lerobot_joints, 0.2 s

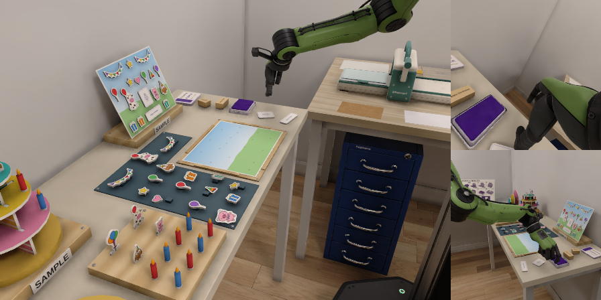R joints -9 41 84 -79 109, 344 -549 55, 12 -7 -99, -21 -98 5, 37, tips 16 12 114, 15 83 118, 6 44 75, -10 40 66. Torso joints 849. Base. Camera 619 605 522, -10 -86 -51, -99 12 -1
{"j1.pos": -8.9, "j2.pos": 40.6, "j3.pos": 83.9, "j4.pos": -78.8, "j5.pos": 109.5, "grip.pos": 38, "thumb_x.pos": 15.9, "thumb_y.pos": 11.6, "thumb_z.pos": 113.9, "index_x.pos": 15.3, "index_y.pos": 83.0, "index_z.pos": 117.6, "middle_x.pos": 6.1, "middle_y.pos": 43.7, "middle_z.pos": 74.5, "ring_x.pos": -9.9, "ring_y.pos": 40.1, "ring_z.pos": 65.7, "t1.pos": 849.5, "forward.pos": 0.0, "left.pos": 0.0, "turn_left.pos": 0.0}

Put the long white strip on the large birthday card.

{"j1.pos": -14.6, "j2.pos": 41.8, "j3.pos": 88.9, "j4.pos": -72.9, "j5.pos": 107.3, "grip.pos": 25, "thumb_x.pos": 16.4, "thumb_y.pos": 19.8, "thumb_z.pos": 106.7, "index_x.pos": 16.3, "index_y.pos": 73.6, "index_z.pos": 107.5, "middle_x.pos": 6.1, "middle_y.pos": 43.7, "middle_z.pos": 74.4, "ring_x.pos": -9.9, "ring_y.pos": 39.9, "ring_z.pos": 65.3, "t1.pos": 849.5, "forward.pos": 0.0, "left.pos": 0.0, "turn_left.pos": 0.0}
